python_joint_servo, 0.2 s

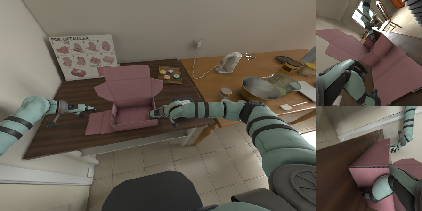R joints 60 50 -75 105 45 -38 2, 506 -76 21, 52 -6 -85, 10 99 -1, 8, tips 13 26 103, 18 47 103, 4 47 104. L joints 42 58 -34 74 132 -70 -61, 549 293 58, 17 -18 -97, -22 95 -21, 29, tips 13 -10 91, 13 -68 91, 5 -36 62. Torso joints 215. Base. Head -11 43. Camera 151 -14 580, 60 -14 -79, -19 -98 3
right.servo_j([1.042, 0.875, -1.306, 1.834, 0.785, -0.669, 0.035])
right.gripper.move(0.008)
right.move_thumb(0.013, 0.026, 0.103)
right.move_index(0.018, 0.047, 0.103)
right.move_middle(0.004, 0.047, 0.104)
left.servo_j([0.733, 1.017, -0.598, 1.289, 2.306, -1.222, -1.058])
left.gripper.move(0.029)
left.move_thumb(0.013, -0.010, 0.091)
left.move_index(0.013, -0.068, 0.091)
left.move_middle(0.005, -0.036, 0.062)
torso.move(0.215)
base.move(0.000, 0.000, 0.000)
head.move(-0.191, 0.757)

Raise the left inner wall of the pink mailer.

right.servo_j([1.011, 0.859, -1.297, 1.807, 0.727, -0.644, 0.026])
right.gripper.move(0.000)
right.move_thumb(0.013, 0.031, 0.102)
right.move_index(0.017, 0.047, 0.103)
left.servo_j([0.737, 0.971, -0.593, 1.169, 2.356, -1.293, -1.120])
left.move_thumb(0.012, -0.011, 0.090)
head.move(-0.189, 0.757)
